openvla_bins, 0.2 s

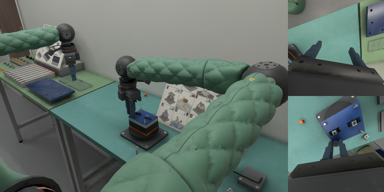R -56 71 994, 5 89 46, 55 35 -75, 19. L -356 -108 1169, 5 89 46, -29 -43 86, 88. Camera 1487, -5 -89 -46

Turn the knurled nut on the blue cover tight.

128 128 128 133 202 168 1 128 128 128 128 128 128 204
